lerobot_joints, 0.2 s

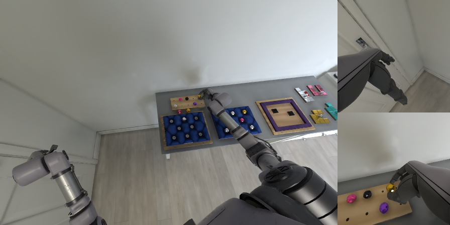R joints -3 35 91 20 -44 75, 523 -496 74, 44 39 -81, 58 -81 -8, 12, tips 14 28 124, 22 65 125, 5 44 65, -12 41 58, -27 39 53. L joints 19 15 95 -9 -79 45, 575 428 169, 15 -3 -99, -71 -70 -8, 96, tips 15 12 123, 26 -105 124, 5 -106 125, -16 -106 122, -40 -102 103. Torso joints 529. Base. Camera 214 -33 802, 39 -23 -89, -52 -85 0
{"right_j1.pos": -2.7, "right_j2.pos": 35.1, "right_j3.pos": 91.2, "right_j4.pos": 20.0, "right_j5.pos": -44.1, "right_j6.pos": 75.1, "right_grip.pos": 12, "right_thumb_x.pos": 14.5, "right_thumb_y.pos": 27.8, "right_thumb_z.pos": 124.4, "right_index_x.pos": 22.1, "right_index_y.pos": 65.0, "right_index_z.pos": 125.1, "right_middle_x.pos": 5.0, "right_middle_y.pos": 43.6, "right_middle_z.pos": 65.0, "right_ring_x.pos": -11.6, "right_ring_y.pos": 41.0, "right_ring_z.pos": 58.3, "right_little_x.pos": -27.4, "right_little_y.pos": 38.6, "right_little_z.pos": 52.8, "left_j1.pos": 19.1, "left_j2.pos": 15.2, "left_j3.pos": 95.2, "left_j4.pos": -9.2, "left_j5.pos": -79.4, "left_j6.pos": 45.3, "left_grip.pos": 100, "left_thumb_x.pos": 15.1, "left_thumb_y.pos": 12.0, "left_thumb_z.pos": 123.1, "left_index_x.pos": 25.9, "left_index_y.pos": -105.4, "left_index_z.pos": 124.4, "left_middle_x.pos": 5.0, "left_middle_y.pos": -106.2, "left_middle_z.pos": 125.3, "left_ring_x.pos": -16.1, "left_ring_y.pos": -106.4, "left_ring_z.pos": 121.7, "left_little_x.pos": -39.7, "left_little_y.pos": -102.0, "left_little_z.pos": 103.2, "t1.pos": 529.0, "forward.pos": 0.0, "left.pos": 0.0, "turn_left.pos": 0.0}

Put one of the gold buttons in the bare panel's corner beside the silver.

{"right_j1.pos": -11.2, "right_j2.pos": 37.0, "right_j3.pos": 100.0, "right_j4.pos": 18.5, "right_j5.pos": -43.8, "right_j6.pos": 79.4, "right_grip.pos": 0, "right_thumb_x.pos": 15.7, "right_thumb_y.pos": 34.5, "right_thumb_z.pos": 123.0, "right_index_x.pos": 21.1, "right_index_y.pos": 58.6, "right_index_z.pos": 123.3, "right_middle_x.pos": 5.0, "right_middle_y.pos": 44.7, "right_middle_z.pos": 64.3, "right_ring_x.pos": -11.5, "right_ring_y.pos": 41.8, "right_ring_z.pos": 57.3, "right_little_x.pos": -27.1, "right_little_y.pos": 38.6, "right_little_z.pos": 52.6, "left_j1.pos": 19.1, "left_j2.pos": 15.1, "left_j3.pos": 95.1, "left_j4.pos": -9.3, "left_j5.pos": -79.3, "left_j6.pos": 45.3, "left_grip.pos": 100, "left_thumb_x.pos": 15.0, "left_thumb_y.pos": 11.9, "left_thumb_z.pos": 123.1, "left_index_x.pos": 25.9, "left_index_y.pos": -105.4, "left_index_z.pos": 124.4, "left_middle_x.pos": 5.0, "left_middle_y.pos": -106.2, "left_middle_z.pos": 125.3, "left_ring_x.pos": -16.1, "left_ring_y.pos": -106.4, "left_ring_z.pos": 121.7, "left_little_x.pos": -39.7, "left_little_y.pos": -102.0, "left_little_z.pos": 103.2, "t1.pos": 529.0, "forward.pos": 0.0, "left.pos": 0.0, "turn_left.pos": 0.0}
